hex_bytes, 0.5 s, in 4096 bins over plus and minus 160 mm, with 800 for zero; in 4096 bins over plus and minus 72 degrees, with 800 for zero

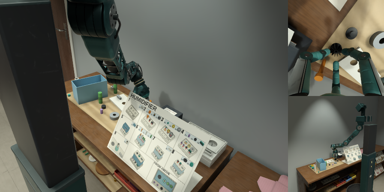R 12 687 978, 0 100 0, -81 0 59, 38, tips 0 -27 152, 24 14 153, -24 14 152. Base. Camera 752, 3 52 85, 100 -5 0

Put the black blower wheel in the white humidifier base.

803801861800800800BDC800800800800800800800800800800800800
